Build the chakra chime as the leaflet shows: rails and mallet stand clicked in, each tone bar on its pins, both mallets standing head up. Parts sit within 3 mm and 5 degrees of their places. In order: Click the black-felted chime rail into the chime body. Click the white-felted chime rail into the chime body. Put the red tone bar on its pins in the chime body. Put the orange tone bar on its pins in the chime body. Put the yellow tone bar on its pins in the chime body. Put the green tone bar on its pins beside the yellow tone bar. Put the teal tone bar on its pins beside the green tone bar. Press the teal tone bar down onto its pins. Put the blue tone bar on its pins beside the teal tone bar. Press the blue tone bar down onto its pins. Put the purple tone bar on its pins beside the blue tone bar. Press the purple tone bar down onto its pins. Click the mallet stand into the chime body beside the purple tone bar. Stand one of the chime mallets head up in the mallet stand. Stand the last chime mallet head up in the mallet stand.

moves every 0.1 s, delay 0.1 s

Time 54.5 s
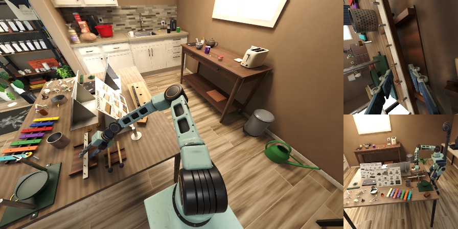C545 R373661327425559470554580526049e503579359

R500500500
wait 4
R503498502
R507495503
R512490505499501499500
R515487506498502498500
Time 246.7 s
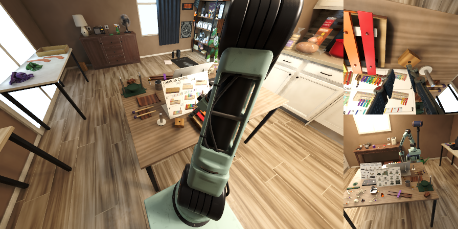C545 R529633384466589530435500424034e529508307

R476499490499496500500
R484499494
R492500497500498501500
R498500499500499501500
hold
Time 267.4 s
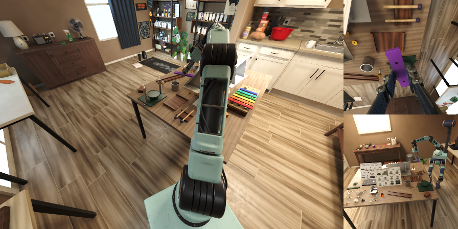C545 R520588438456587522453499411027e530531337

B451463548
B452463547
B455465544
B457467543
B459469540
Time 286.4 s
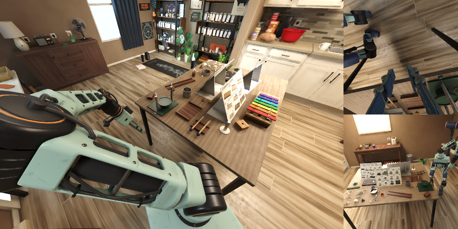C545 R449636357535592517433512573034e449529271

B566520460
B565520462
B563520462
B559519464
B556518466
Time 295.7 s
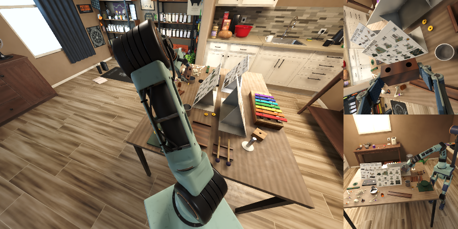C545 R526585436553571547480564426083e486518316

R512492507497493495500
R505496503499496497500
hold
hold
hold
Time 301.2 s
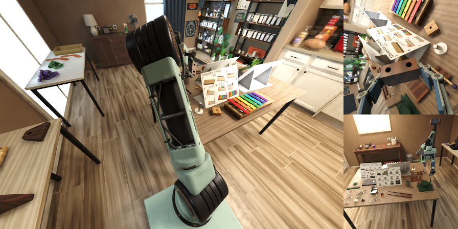C545 R531582438552569550491562422083e489517317

B490466469
B490465469
B489463468
B490463468
B490464468
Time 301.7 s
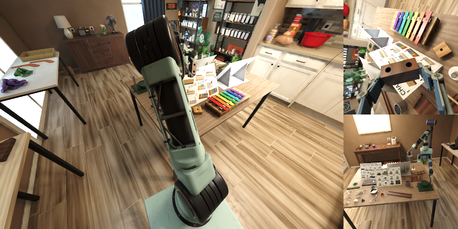C545 R531582438552569550491562422083e489517317

B490465468
B490466470
B491468472
B491470474
B492473476
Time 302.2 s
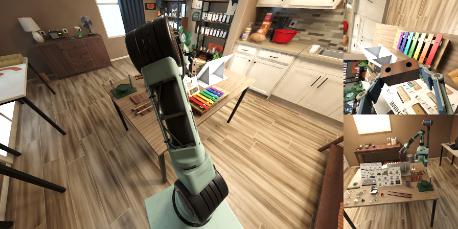C545 R531582438552570550491562422083e489517317

B494476479
B495480482
B496484486
B497488489
B498492493
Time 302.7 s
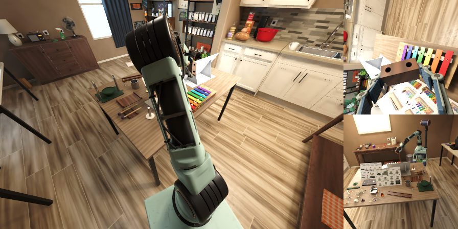C545 R531582438552569550491562422083e488517317

hold
B502496497
B509491493
B517483487
B524476481
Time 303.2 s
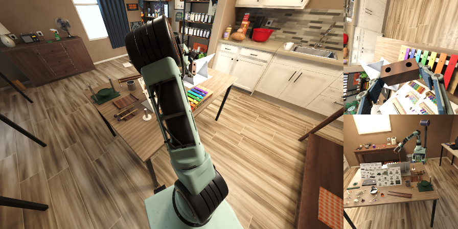C545 R531581438552569550491563423083e488517316

B528471477
B531468475
B532467474
B531468475
B529470477
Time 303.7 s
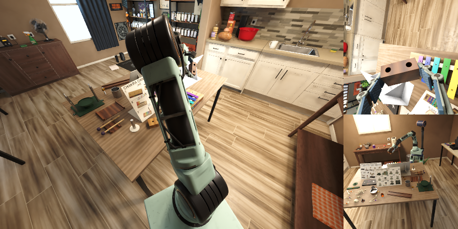C545 R531582438552569550491562422083e487517314

B525475480
B518482485
B511489491
hold
hold
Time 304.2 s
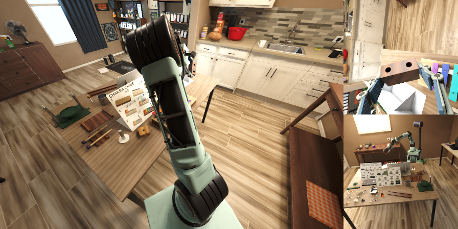C545 R531582438552570549491562422083e489517317

hold
hold
hold
hold
R500501500
R500505502499498498500
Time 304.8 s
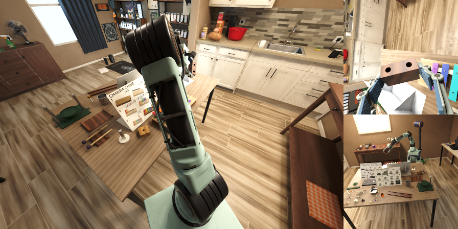C545 R531582438552569550491562422083e489517317

R500512505497495496500
R499522510495490494500
R500530515494487491500
R500538518493484488500
R499544520492481487500
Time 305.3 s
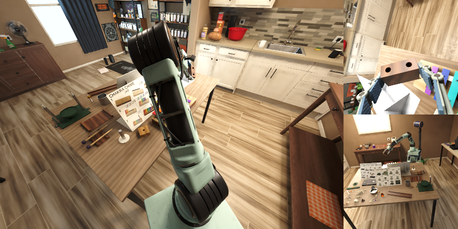C545 R531591442552568552507557418083e488521321

R498547520491480486500
R499546519491480485500
R498546519491481485500
R499547519491481485500
R499547518491481484500
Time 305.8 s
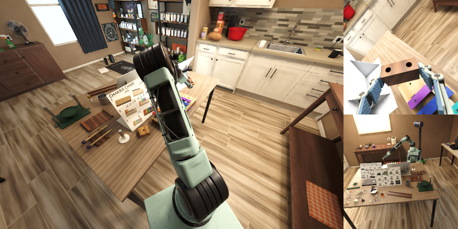C545 R530619454550564559553531421083e485537336

R499547516492481484500
R499542514493483486500
R499535511494486488500
R499525507496490491500
R499516504497494494500
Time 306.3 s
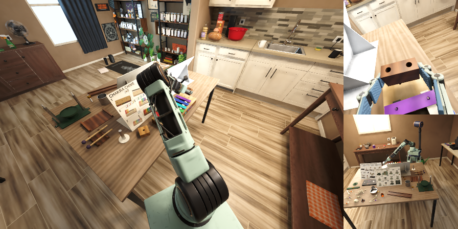C545 R530640461547560564578505438083e481551343

R499507501498497497500
hold
hold
hold
R502501500501500500500
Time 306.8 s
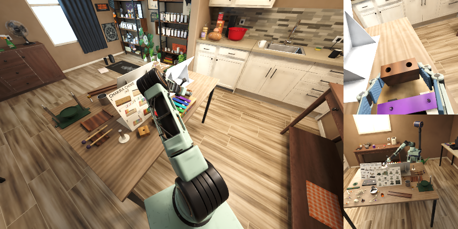C545 R530644462547560565582499442083e480554345

R503502500
R502503499501501500500
R502503499
R501503500
R501503500
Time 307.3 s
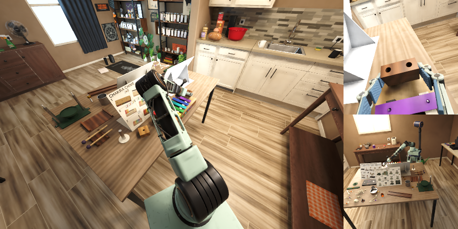C545 R531646462547559566581500442083e479556345

hold
R500500500
hold
hold
R500501500500500499500
hold
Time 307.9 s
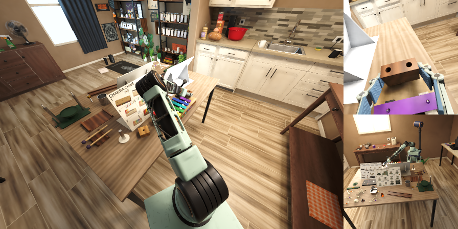C545 R531646462548559565581499442083e478557345

R499503500
R499505499
R500506500
R500507500
R500511499
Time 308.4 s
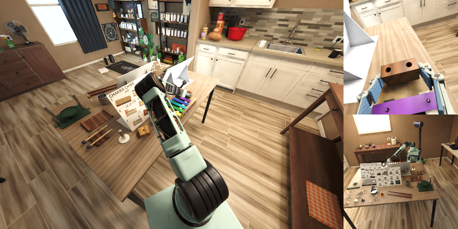C545 R531649462548558566581499442083e477559345

R500512499
R500515499
R500520500
R500521500
hold
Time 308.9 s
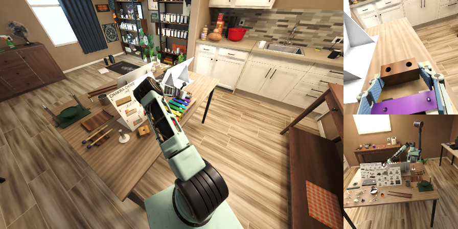C545 R531650463548556567581500442083e475563347

hold
R500513499
R500507499
R500502499
R500497499
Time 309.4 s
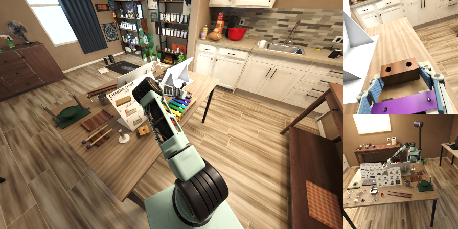C545 R531650462548557567581500442083e475562345

hold
hold
R500497499499500499519
hold
R499498499
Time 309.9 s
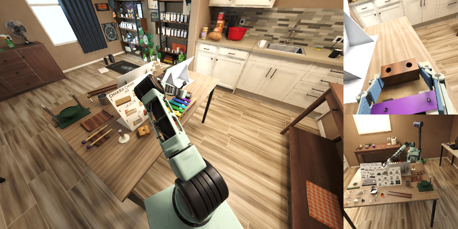C545 R531649462548558566581499442088e476561345

hold
hold
R498498497
R495494493
R491488488
